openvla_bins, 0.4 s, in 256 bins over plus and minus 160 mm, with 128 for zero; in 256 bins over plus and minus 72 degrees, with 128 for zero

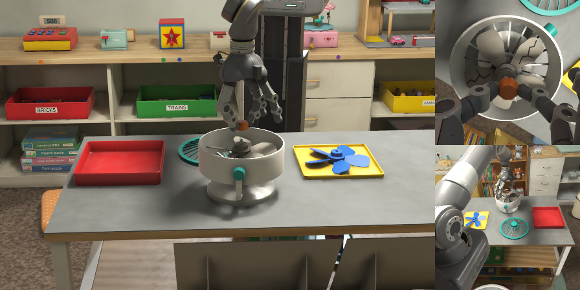R 60 -62 1608, 1 93 38, 80 -23 56, 25, tips 0 -25 176, 30 95 176, 0 23 178, -30 95 177. Base. Camera 747, -1 -93 -38

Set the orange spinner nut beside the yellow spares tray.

146 102 170 129 130 129 16 128 128 128 128 128 128 128 128 128 128 128 128 128 128 128
